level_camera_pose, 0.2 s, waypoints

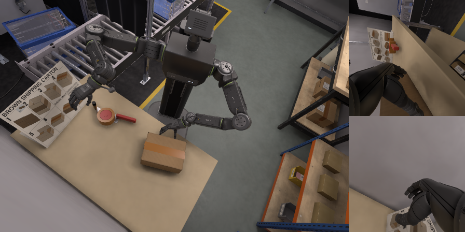R -290 830 465, -27 93 -26, -67 -37 -64, 48, tips 12 9 104, 18 70 105, 4 70 105, -11 71 102, -23 72 92. L 165 1152 478, -23 74 -63, 94 0 -35, 81, tips 13 11 103, 17 -89 104, 3 -89 105, -11 -90 102, -23 -85 87. Base. Camera 1972, 16 87 47, 98 -18 0
R427708366473593474433463436048t500500500i500500500m500500500r500500500l500500500 L541788370477574437594500465081t500500500i500500500m500500500r500500500l500500500 B500500500

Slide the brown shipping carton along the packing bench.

Rr500499500 L541788369477574437594500465081i500501500l499497498
